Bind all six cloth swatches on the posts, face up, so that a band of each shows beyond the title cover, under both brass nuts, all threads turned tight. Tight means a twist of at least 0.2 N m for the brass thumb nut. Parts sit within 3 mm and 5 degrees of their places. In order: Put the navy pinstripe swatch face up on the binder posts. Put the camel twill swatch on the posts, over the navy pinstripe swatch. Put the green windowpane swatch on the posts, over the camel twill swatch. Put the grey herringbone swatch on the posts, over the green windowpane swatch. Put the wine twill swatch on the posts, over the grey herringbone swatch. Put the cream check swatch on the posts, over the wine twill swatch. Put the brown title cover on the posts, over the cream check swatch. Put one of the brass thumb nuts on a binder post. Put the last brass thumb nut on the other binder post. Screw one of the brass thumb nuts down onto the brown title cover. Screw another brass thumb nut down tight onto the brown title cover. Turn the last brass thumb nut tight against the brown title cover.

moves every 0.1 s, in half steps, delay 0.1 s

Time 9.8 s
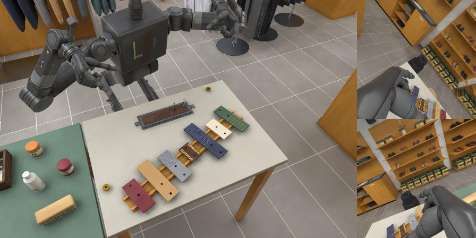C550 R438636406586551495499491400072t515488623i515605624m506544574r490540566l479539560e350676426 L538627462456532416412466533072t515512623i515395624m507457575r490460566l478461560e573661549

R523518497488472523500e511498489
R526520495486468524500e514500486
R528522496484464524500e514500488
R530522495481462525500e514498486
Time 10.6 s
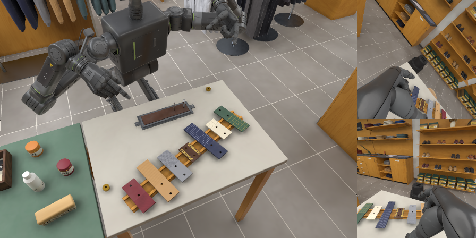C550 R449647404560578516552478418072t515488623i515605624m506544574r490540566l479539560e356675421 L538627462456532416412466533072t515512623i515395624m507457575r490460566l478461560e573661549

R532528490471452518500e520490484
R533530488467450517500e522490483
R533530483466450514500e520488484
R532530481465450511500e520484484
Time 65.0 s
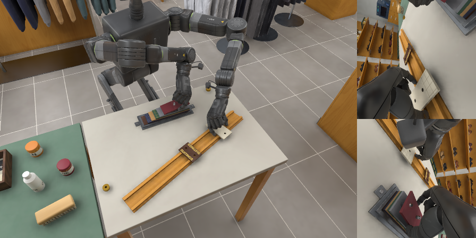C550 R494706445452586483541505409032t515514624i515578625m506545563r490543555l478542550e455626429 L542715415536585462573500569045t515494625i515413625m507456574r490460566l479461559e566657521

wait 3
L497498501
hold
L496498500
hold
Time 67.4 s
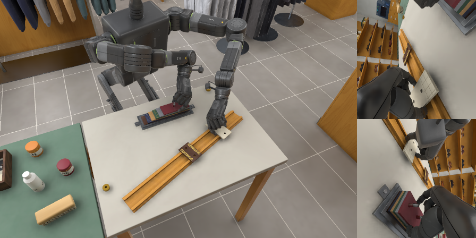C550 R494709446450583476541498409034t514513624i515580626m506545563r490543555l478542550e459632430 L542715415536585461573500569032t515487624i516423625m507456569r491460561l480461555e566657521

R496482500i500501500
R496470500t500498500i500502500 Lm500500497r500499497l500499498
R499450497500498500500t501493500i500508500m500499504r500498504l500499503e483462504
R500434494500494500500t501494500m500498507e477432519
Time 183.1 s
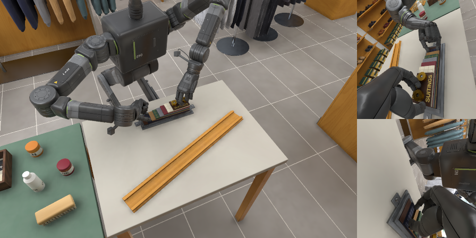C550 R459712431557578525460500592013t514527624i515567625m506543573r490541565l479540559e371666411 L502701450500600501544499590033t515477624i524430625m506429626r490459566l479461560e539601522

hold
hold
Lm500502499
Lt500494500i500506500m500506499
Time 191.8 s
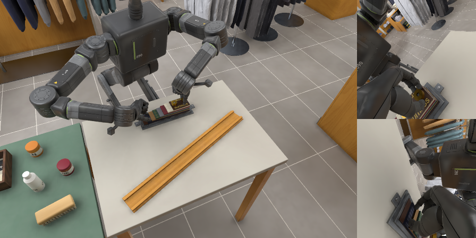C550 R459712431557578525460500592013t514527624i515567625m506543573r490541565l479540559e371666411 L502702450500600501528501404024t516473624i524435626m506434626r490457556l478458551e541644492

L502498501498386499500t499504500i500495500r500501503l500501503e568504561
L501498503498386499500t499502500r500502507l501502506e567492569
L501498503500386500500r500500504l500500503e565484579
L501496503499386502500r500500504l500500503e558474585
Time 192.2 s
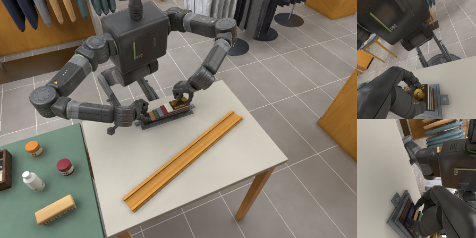C550 R459712431557578525460500592013t514527624i515567625m506543573r490541565l479540559e371666411 L503702450500600501589500454033t516478624i524430626m506430625r490459561l478460556e555644505

L501498503498386499500r500500502l500500502
L499498502498384499500r500500502e535448584
L501500498498386499500t499499500
L501502498500390500500r500501501l501500501e484398550
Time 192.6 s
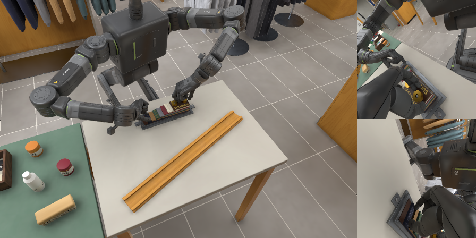C550 R459712432557578525460500592013t514527625i515566625m506543573r490541565l479540559e370666411 L503702450500600501595500532032t516477624i524430626m507431625r490459564l478460558e562634522

L498502499501400498500r500501501
L497498503498410499500e391334496
L497498503498424499500r500500501l500501501
L503496503498454499500r500500501
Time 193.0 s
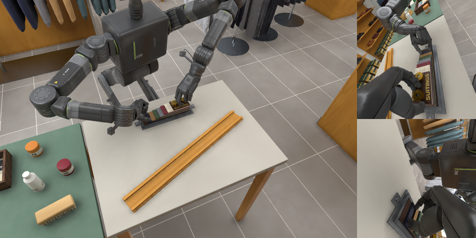C550 R459712431557578525460500592013t514527624i515567625m506543573r490541565l479540559e371666411 L502702450500600501554500584032t515477624i524430626m506429625r490460565l479460559e543604522

L504498502500482500500
hold
hold
Lt500499500i500502500m500501500
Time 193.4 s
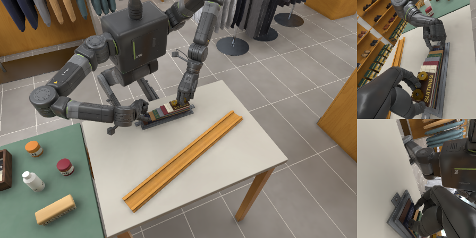C550 R459712431557578525460500592013t514527624i515567625m506543573r490541565l479540559e371666411 L503702450500600501542500591032t515477624i524430626m506429625r490460566l478461560e537600521

Lt500495500i500506500m500505500
hold
Lt500495500i500506500m500505500
Lt500495500i500505500m500505500
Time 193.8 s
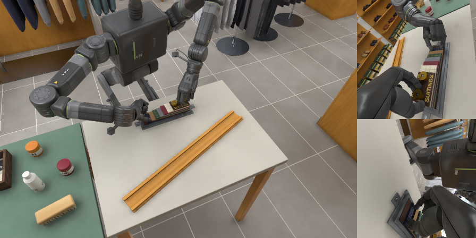C550 R459712431557578525460500592013t514527624i515567625m506543573r490541565l479540559e371666411 L503702450500600501543500591023t515472625i524435626m506434626r490460566l478461560e537600521

L499498502500506500500t500499500i500502500m500501500
L497500501500534500500t501488497i499506498m500505498r500500499l501500499e590576518
L499500502500566500500t502477492i498511496m500510495r500500497l501500497e639642525
L506500500499586502500t503472489i498513495m500512494
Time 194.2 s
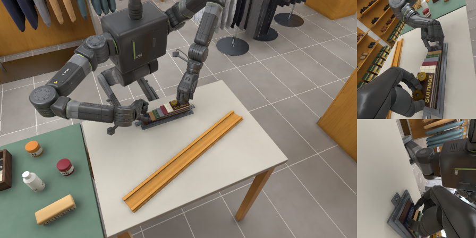C550 R459712431557578525460500592013t514527624i515567625m506543573r490541565l479540559e371666411 L502702450500600501555499583019t515472625i524439625m506436625r490460566l479461559e552613524

L504498500499598502500t502472489r500500497l501500497e579652487
L503498499499604502500t501471488i497514495m499515494r500500497l501500497
L501496498499610502500t500471488e496586436
L498496499499614502500t499472489r500500497l500500498
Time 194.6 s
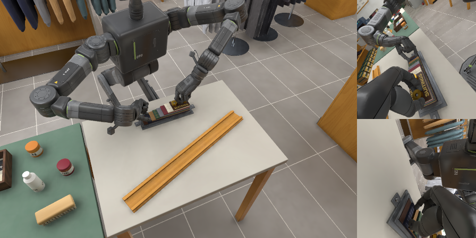C550 R459712431557578525460500592013t514527624i515567625m506543573r490541565l479540559e370666411 L503702450500600501595500530016t519468624i524439625m505437625r490460562l479461555e562639518

L498498499499616502500t497474490m501513494r500500497l500500498e455538414
L498498499500616500500t497476490i498513495l500500498
L496498498498616499500t496478492i498511496m500512495r500499498l500499498e433514411
L496496498500616500500t496479492i498510496
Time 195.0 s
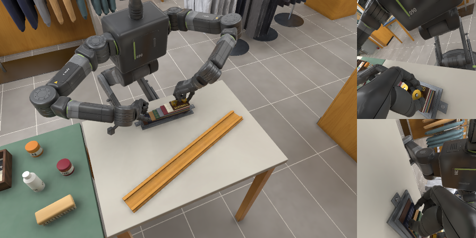C550 R459712431557578525460500592013t514527624i515567625m506543573r490541565l479540559e371666411 L503702450500600500588500453016t518469624i524440625m506436625r491460559l479461553e552646502

L494496500500618500500t496480493i498509497m500511496r499499498e424494427
L494498500500616500500r499499499l500499499e426482439
L493498501498616499500t495480493i498508497
L495498502500618500500m500510496r500499499l500499499
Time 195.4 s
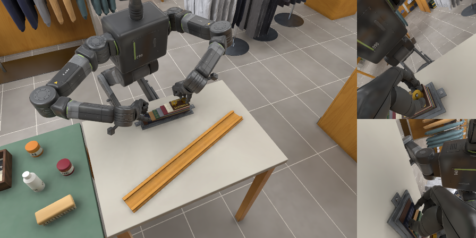C550 R459712431557578525460500592013t514527624i515567625m506543573r490541565l479540559e370666411 L503702450499600500527500404016t519469624i524440625m506436625r490459557l479459552e539644490

L495498502500616500500t493480493r500499499l500499499e460484477
L495496502501602498500t492479493i499509497m499511496r500499499e469472487
L495496502499564497500t491477492i499510497m499512495r500499499
L492498503t491478491m499513494
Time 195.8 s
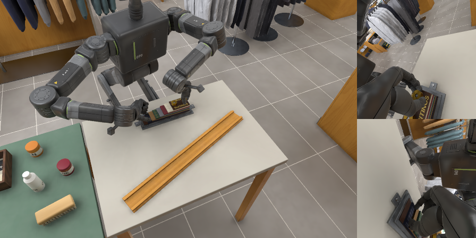C550 R459712431557578525460500592013t513528624i515567625m506543573r490541565l479540559e370666411 L503702449500600500456500410015t521468624i524441625m506436625r490458556l478458551e534641487

L494498504500506500500t490479492r500499500
Lt489481492i498508497m501512495
Lt495484495i498507498m500510496
Lt495492498i499503499m500505498
Lt500499500i501500500m499500500
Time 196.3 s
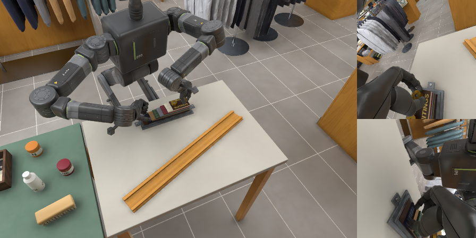C550 R459712431557578525460500592013t513528624i515567625m506543573r490541565l479540559e370666411 L503702449500600501452500412015t521468624i524440625m505436625r490457556l478458550e534641487

L494498504500470500500t499501500i501499500m500499500
L494498504500424500500t499501500i500498500m500498500
L497498503500390500500t498501500i499498500m500498500e523514512
L499498502500380500500t498503500i499497500m500496500e536504523
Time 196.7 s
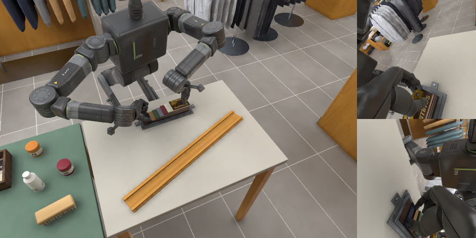C550 R459712431557578525460500592013t514527624i515567625m506543573r490541565l479540559e371666411 L503702450499600501494501400021t521471625i525437626m505434625r490457556l478458550e536643488

L499498502498382499500t496506500i499492500m500495500r500502504l500501503
L499498502500382500500t495506500i499492500m501497500r500501504
L501498503500384500500t496503500i500495500r500502507l501502506
L501498503500384500500l501501503e569500570
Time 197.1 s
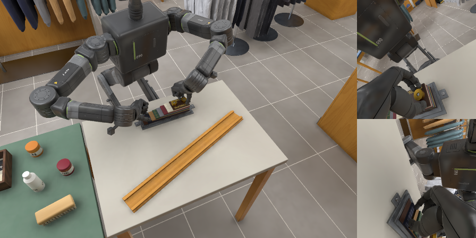C550 R459712431557578525460500592013t514527624i515567625m506543573r490541565l479540559e371666411 L503702449500600500569500428032t517477625i524429626m506430626r490459560l478460554e548645497

L501498503500416500500t499500500i500501500r500500503l500500502
L499498502499460502500r500500502l500500502
Lt499500500r500500502
hold
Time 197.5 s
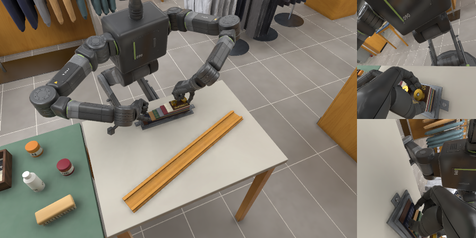C550 R459712431557578525460500592013t514527624i515567625m506543573r490541565l479540559e370666411 L502702449499600500591501459032t516477625i524430626m506430626r490459564l478460557e554645505

Lr500500502l500500502
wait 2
L503498503
Ll501501500
hold
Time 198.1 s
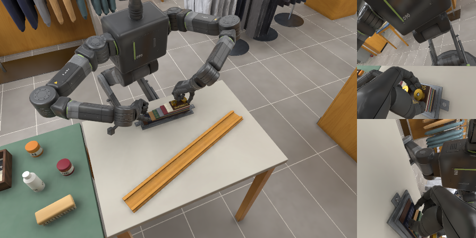C550 R459712431557578525460500592013t514527624i515567625m506543573r490541565l479540559e371666411 L503702450499600500591501459032t515477625i524430626m506430626r490459566l478460559e554645505

hold
L498498504t500495500i500504500m500504500
Lt500494500i500506500m500506500
Lt500494500
Lt500495500i500506500m500506500
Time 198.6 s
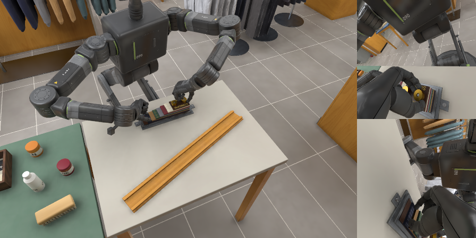C550 R459712431557578525460500592013t514527624i515567625m506543573r490541565l479540559e371666411 L503702450499600500591501459023t515473625i524435626m506435626r490459566l479461559e555645505

Lt500494498i500503499m500503499
L499500502500506500500t501483494i499507497m500508496r500500497l500499498
L499500502500540500500t503472489i498511495m499512493e474498470
L499498502500578500500t503471489i498512496m499513494r500500497l501500497
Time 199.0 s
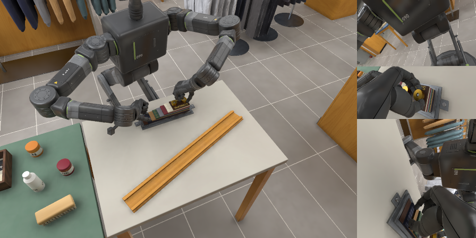C550 R459712431557579525460500592013t514527624i515567625m506543573r490541565l479540559e371666411 L503702450499600500587501450018t516470624i524438624m506437625r490459564l479461558e553645503

L499498502500602500500i498512496r500500497l501499498e438504435
L498498504500606500500t498472489i498513496r500500497l501499498
L500498504500608500500i498514495r500500497l500500498e439496449
L500498504500608500500t493473489r500500497l500500498
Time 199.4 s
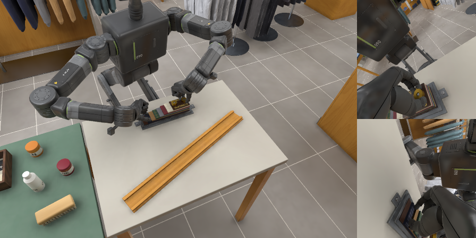C550 R459712431557578525460500592013t514527624i515567625m506543573r490541565l479540559e371666411 L502702450499600500533500406016t523469624i523436625m505439624r490459561l479460555e541645492

L500498504501610498500e454488470
L500498504501600498500t491473489i499515495m501509496r500499497l500499498e465480481
L501496503500564500500t489473489m501508496l500499498
L499496502500528500500t487475489i499513496
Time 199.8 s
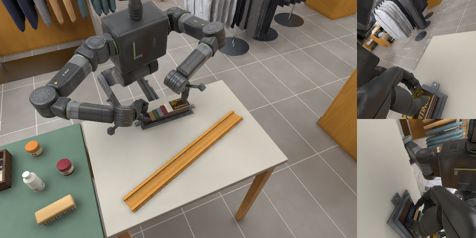C550 R459712431557578525460500592013t514527624i515567625m506543573r490541565l479540559e371666411 L502702450500600500470500405014t525468624i524437625m505440624r490459558l479459552e534642487

Lt485475489i498512496r499499498l500499498
Lt484476490
L503498503t489477490i498512496m501507497r499499499
Lt496488496i499506498m500504498
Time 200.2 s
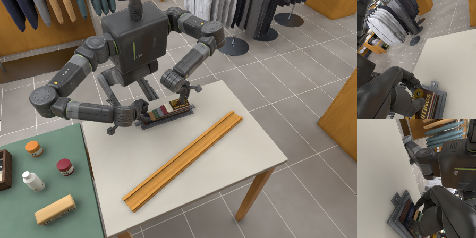C550 R459712431557578525460500592013t514527624i515567625m506543573r490541565l479540559e371666411 L502702450500600501467500405017t517469624i524436625m505439624r490458556l478458551e534642487

Lt502500500i500501500m500501500r501500501l500500501
L503498503500480500500t503500500i500499500m500499500
L503498503500440500500t502501500i500498500m500498500
L503498503500406500500t501501500i500498500m500497500e529508519
L504498502500394500500i500497500m500497500
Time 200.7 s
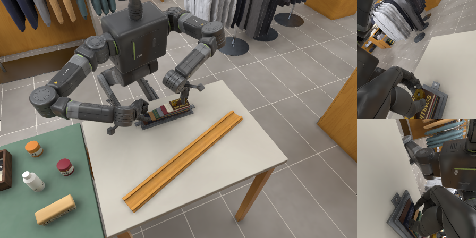C550 R459712431557578525460500592013t514527624i515567625m506543573r490541565l479540559e371666411 L502702450500600501492501400021t519473624i525435625m505438624r491458557l478458552e537644489

L502498501500392500500t499504500i500496500m500494501r499501502l500500501e547500537
L501498503500390500500t497504500m501494501r499501504l501503503
L501498503500392500500t496504500i499498500l500501503
L501498503500394500500t497501500i499499500r500502504l501502505
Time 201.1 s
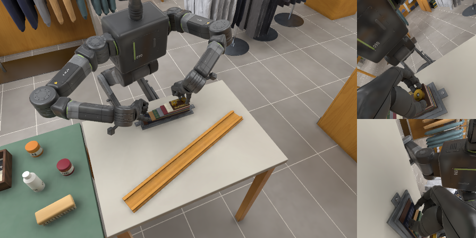C550 R459712431557578525460500592013t514527624i515567625m506543573r490541565l479540559e371666411 L503702450500600501562500422030t517476624i525431625m505432625r490459560l478460554e548644497

L499496502499414502500r500501505
L499496502499454502500m500499500l501501504
Lr500500502l500500502
Lr500500502l500500502
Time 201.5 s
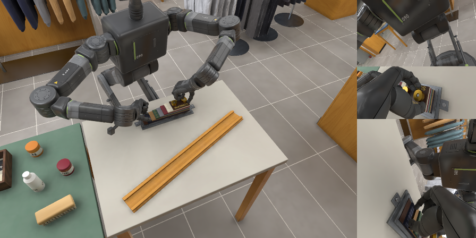C550 R459712432557578525460500592013t514527624i515567625m506543573r490541565l479540559e370666411 L502702450500600501591500459032t515477624i524430625m506430625r490460565l479461558e554645505

Ll500500501
Lt500497500i500503500m500503500
Lt500495500i500505500m500505500
L502500501t500495500
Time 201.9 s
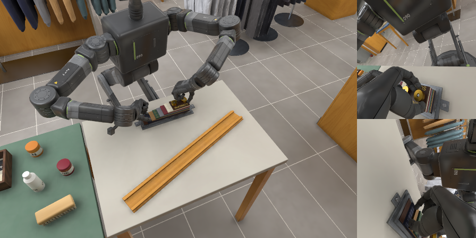C550 R459712431557578525460500592013t514527624i515567625m506543573r490541565l479540559e371666411 L502702450500600500591500459027t515475624i524432625m506432625r490460566l479461560e555645505

Lt500495500i500505500m500505500
Lt500501500i500505500m500505500
Lt500499500i500501500m501500500
L499498502500506500500t501487497i499504499m500504498r500499498l500500499
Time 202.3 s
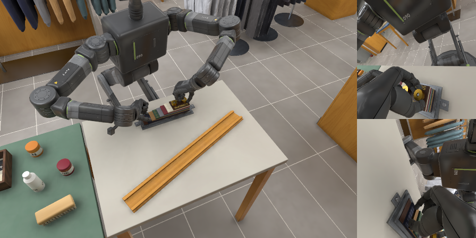C550 R459712431557578525460500592013t514527624i515567625m506543573r490541565l479540559e371666411 L503702450500600501591501459022t515474625i524437626m506436626r490460566l479461560e555645505

L499498502500540500500t502475492i498509497m500509496r500500497l501500497
L499498502500580500500t503468487i498514495m499513494
L499498502500602500500t502470488r500500497l501499497e438506435
L498498504500608500500t500470488i498517494m500513495r500500497l501500497
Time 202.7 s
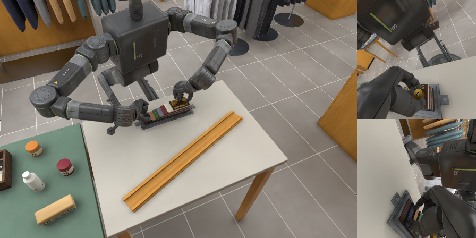C550 R459712431557578525460500592013t514528624i515568625m506543573r490541565l479540559e370666411 L502702449499600500564501423017t519469624i523435626m506440624r490460563l479461557e547647496

L501498507500606500500t498471488m500510495r500500497e442494452
L502498505500608500500i498519493m500509496r500500497l500500498e446482463
L505498504499608497500t491473489m500505497r500500497l500500498
L507498505499602497500t486476490i499515495m501503498l500500498e465476481
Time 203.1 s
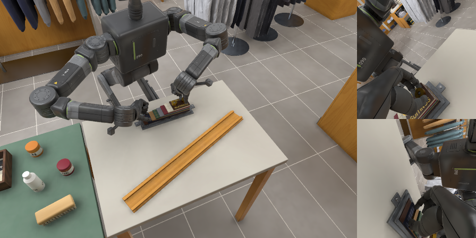C550 R460712431557578525460500592013t514527624i515567625m506543573r490541565l479540559e371666411 L502702449499600500496500400011t529466623i523435625m505445623r490460559l479461554e537645488

L507496505501566498500t481479492i499514496m501499500r500499498l500499498e480480492
L509496504501530498500t478482493i499514496m501496501
Lt479483494i499513497
Lt479485495i499512497m502494502r499499499l500499499
